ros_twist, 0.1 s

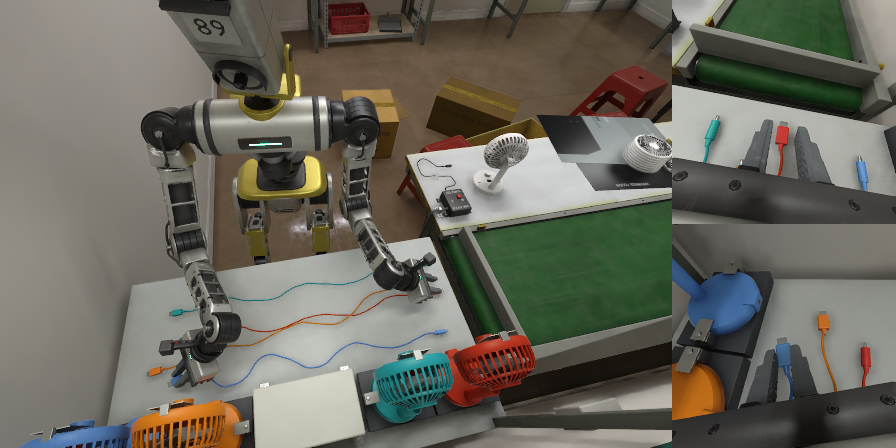R 526 -246 68, 32 -65 -69, -90 -44 0, 16. L 341 438 54, -6 78 -62, 100 7 0, 27. Base. Camera 652 99 885, -55 7 -83, 9 100 2

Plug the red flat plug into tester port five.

right_twist: {linear: {x: -0.041, y: 0.196, z: 0.036}, angular: {x: 0.00, y: 0.00, z: 0.71}}
right_gripper: {position: 0.000}
left_twist: {linear: {x: 0.000, y: 0.000, z: 0.000}, angular: {x: 0.00, y: 0.00, z: 0.00}}
left_gripper: {position: 0.027}
cmd_vel: {linear: {x: 0.000, y: 0.000}, angular: {z: 0.00}}
